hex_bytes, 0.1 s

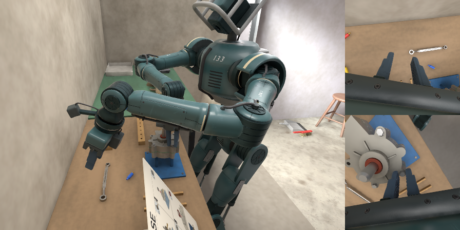R 8 462 699, 1 100 0, 96 -1 -27, 15. L -206 378 487, -41 91 8, 18 -1 98, 38. Base. Camera 598, 1 44 90, 100 -2 0

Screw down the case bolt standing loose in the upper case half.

8088098008007FE876EC9800800800800800800A89800800800
